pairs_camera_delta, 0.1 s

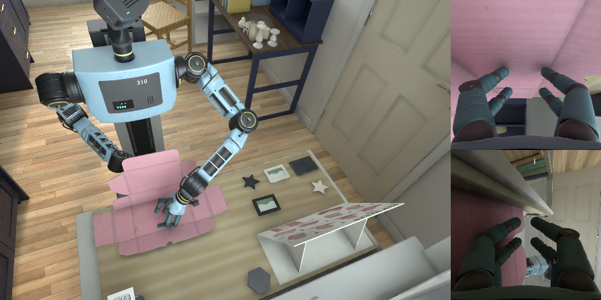R -218 114 1161, 89 31 34, 2 -77 64, 13, tips 19 -15 131, 19 15 131, -19 15 131, -19 -15 131. L -239 259 1074, -62 64 46, 33 74 -58, 47, tips 19 30 131, 19 -33 131, -19 -30 131, -19 30 131. Base. Camera 1051, 8 -63 -77

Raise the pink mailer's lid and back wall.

R: position x=-12 y=-6 z=+36 rotation rx=-0.5 ry=+10.1 rz=-3.1 grip=+1 thumb thumb_x=+0 thumb_y=+0 thumb_z=+0 index index_x=+0 index_y=+0 index_z=-1 middle middle_x=+0 middle_y=+0 middle_z=+1 ring ring_x=+0 ring_y=+0 ring_z=+0 | L: position x=-2 y=+5 z=+10 rotation rx=-0.1 ry=+0.0 rz=-0.1 grip=+13 thumb thumb_x=+1 thumb_y=+2 thumb_z=+0 index index_x=+0 index_y=-12 index_z=+1 middle middle_x=+0 middle_y=+0 middle_z=+0 ring ring_x=+0 ring_y=+0 ring_z=+0 | base forward=+0 left=+0 turn_left=+0.0
